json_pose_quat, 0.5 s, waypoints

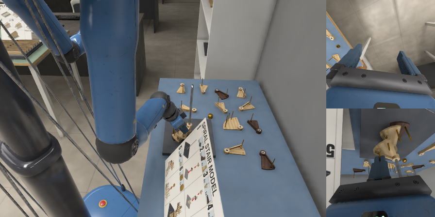R 384 -208 852, 43 -26 -86, 51 86 0, 3. L 515 359 998, 0 0 -100, 0 100 0, 94. Base. Camera -225 -547 1544, 62 46 -64, 59 -81 -2
{"right": {"position": [0.384, -0.208, 0.852], "rotation": [0.252, 0.256, 0.930, -0.071], "gripper": 0.003}, "left": {"position": [0.515, 0.359, 0.998], "rotation": [0.000, 0.000, -1.000, 0.000], "gripper": 0.094}, "base": [0.000, 0.000, 0.000]}

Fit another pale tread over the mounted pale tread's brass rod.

{"right": {"position": [0.384, -0.207, 0.829], "rotation": [0.251, 0.259, 0.930, -0.072], "gripper": 0.000}, "left": {"position": [0.516, 0.359, 0.998]}}
